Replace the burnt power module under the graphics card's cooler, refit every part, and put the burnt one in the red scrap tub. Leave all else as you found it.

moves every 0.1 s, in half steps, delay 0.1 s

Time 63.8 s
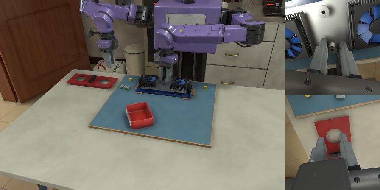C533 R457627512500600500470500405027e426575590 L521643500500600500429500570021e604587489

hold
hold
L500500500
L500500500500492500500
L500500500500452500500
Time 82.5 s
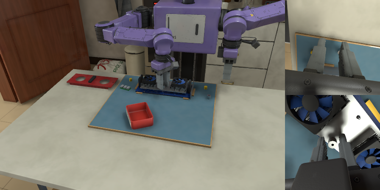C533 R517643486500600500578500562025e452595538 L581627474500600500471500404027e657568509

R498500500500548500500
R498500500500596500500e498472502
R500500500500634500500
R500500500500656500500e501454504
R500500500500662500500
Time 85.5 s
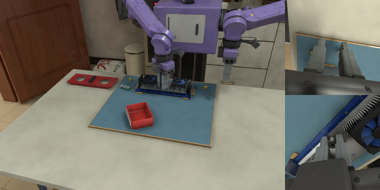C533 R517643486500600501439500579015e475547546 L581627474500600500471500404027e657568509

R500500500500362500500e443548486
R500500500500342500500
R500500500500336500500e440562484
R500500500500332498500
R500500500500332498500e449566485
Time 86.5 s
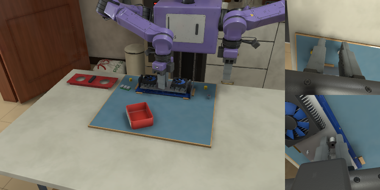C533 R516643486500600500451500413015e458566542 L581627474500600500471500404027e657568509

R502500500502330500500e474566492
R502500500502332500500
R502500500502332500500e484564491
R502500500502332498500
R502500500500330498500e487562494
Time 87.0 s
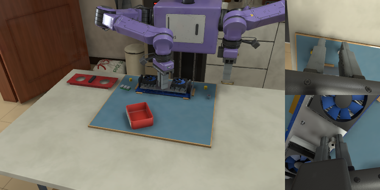C533 R516643486500600500555501416015e454578540 L581627474500600500471500404027e657568509

R502500500500330498500
R502500500500330498500e493560495
R502500500500332498500
R502500502500332498500e497560496
R500500500500332498500
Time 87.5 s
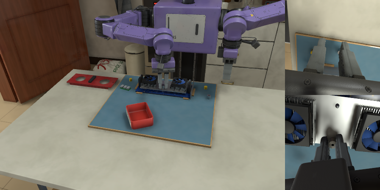C533 R516643486500600500599500511015e452588539 L581627474500600500471500404027e657568509

R500500500500330498500e504562497
R500500500500338500500
R500500500500378500500
hold
hold
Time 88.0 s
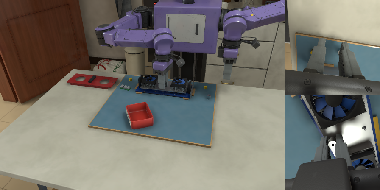C533 R516643486500600500545500589015e452598538 L581627474500600500471500404027e657568509

hold
hold
hold
R500500500500500500510
R500500500500500500506
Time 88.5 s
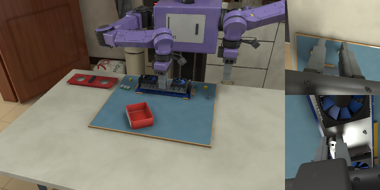C533 R516643486500600500537500593016e452599538 L581627474500600500471500404027e657568509

hold
hold
R500498502500508500500e500504500
R500500502500546500500e502492498
R500500502500592500500
R500500500500632500500e498458500
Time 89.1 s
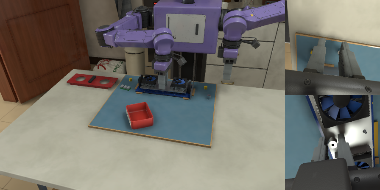C533 R516643486500600500541500591021e452600538 L581627474500600500471500404027e657568509

R500498500500654500500
R500498500500660500500e497448505
R500500500500664500500
R500500500500664500500e503448504
R500500500500664500500
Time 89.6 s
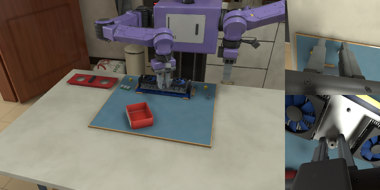C533 R517643486500600500598500522021e452591539 L581627474500600500471500404027e657568509

R500500500500664500500e503446508
R500500500500664500500
R498500500500664500500e511446506
R500498500500664500500
R500498500500664500500e516446507
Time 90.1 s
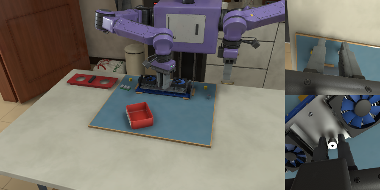C533 R517643486500600500566500425021e453580540 L581627474500600500471500404027e657568509

R500498500500664502500
R500500500500664502500e521446506
R498500500500664502500
R500500500500664500500e526444510
R498500500500664500500
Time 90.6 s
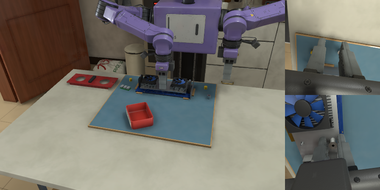C533 R517643486500600500467500406021e457569541 L581627474500600500471500404027e657568509

R500498500500662500500e534444510
R500498500500662500500
R500498500500664500500e543444513
R498500500500664500500
R498500500500664500500e551446515
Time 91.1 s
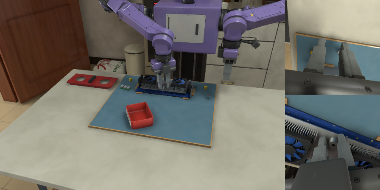C533 R517643486500600500402500482021e463558543 L581627474500600500471500404027e657568509

R498500500500664502500
R500498500500664502500e562448516
R500498500500656502500
R500498498498616500500
R500500498498570500479
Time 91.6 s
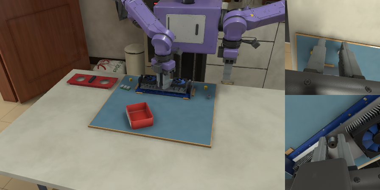C533 R517643486500600501437499577021e474548546 L581627474500600500471500404027e657568509

hold
R500500500500510500500
hold
R500500500500492500500
R500500500500452500500e473516495
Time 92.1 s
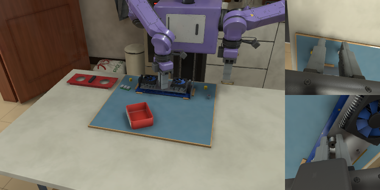C533 R517643486500600500463500593015e478545547 L581627474500600500471500404027e657568509

R500500500500406500500
R500500500500366500500
R500500500502346498500e434552483
R500500500502338498500
R500500500502336498500e436562483
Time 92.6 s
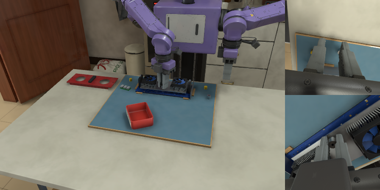C533 R517643486500600500420500559015e472550545 L581627474500600500471500404027e657568509

R500500500500336498500
R500500500500336498500e449564487
R502500500500336498500
R502500500500336498500e459566487
R502500500500336498500
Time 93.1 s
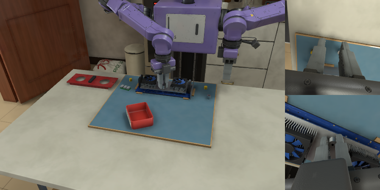C533 R516643486500600500409500459015e461561543 L581627474500600500471500404027e657568509

R502500500500334498500e467566487
R502500500500334498500
R502500500500334498500e476564490
R502500500502336500500
R502500500502336500500e482564491
